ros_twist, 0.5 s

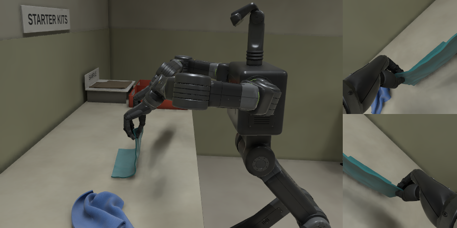R 462 -118 182, 0 0 -100, 100 6 0, 0, tips 14 41 125, 21 53 126, 4 52 126, -12 47 122, -27 49 109. L 463 121 175, 0 1 -100, -100 7 0, 0, tips 15 -39 125, 25 -51 126, 5 -52 127, -12 -47 121, -27 -49 109. Base. Camera 320 1231 602, 1 -96 -29, -100 -2 4

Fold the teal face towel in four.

right_twist: {linear: {x: -0.060, y: 0.001, z: -0.058}, angular: {x: 0.00, y: 0.00, z: 0.00}}
right_gripper: {position: 0.000}
right_thumb: {thumb_x: 0.000, thumb_y: 0.000, thumb_z: 0.000}
right_index: {index_x: 0.000, index_y: 0.000, index_z: 0.000}
right_middle: {middle_x: 0.000, middle_y: 0.000, middle_z: 0.000}
right_ring: {ring_x: 0.000, ring_y: 0.000, ring_z: 0.000}
right_little: {little_x: 0.000, little_y: 0.000, little_z: 0.000}
left_twist: {linear: {x: -0.060, y: 0.000, z: -0.057}, angular: {x: 0.00, y: 0.00, z: 0.00}}
left_gripper: {position: 0.000}
left_thumb: {thumb_x: 0.000, thumb_y: 0.000, thumb_z: 0.000}
left_index: {index_x: 0.000, index_y: 0.000, index_z: 0.000}
left_middle: {middle_x: 0.000, middle_y: 0.000, middle_z: 0.000}
left_ring: {ring_x: 0.000, ring_y: 0.000, ring_z: 0.000}
left_little: {little_x: 0.000, little_y: 0.000, little_z: 0.000}
cmd_vel: {linear: {x: 0.000, y: 0.000}, angular: {z: 0.000}}
